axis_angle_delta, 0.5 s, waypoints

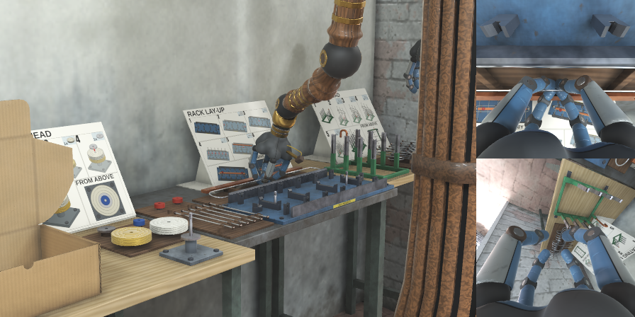R 501 -377 1128, 31 -10 -95, 93 -19 32, 44, tips 0 -32 179, 31 0 178, 0 31 178, -31 0 178. L 661 176 828, 35 12 -93, -84 47 -26, 0, tips 0 11 176, 11 -1 176, 2 -10 175, -10 2 175. Base. Camera -1326 1398 1353, 85 -48 -19, -49 -87 0

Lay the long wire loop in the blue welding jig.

right position: 0.0 0.0 0.0; gripper: 4.4; thumb: 0.0 -0.1 -0.1; index: 0.0 0.0 0.0; middle: 0.0 0.0 0.0; ring: 0.0 0.0 0.0
left position: 0.0 0.0 0.8; gripper: 0.3; thumb: 0.0 0.0 0.0; index: -0.3 0.1 -0.1; middle: -0.2 0.1 0.0; ring: 0.3 -0.2 0.0
base: 0.0 0.0 0.0
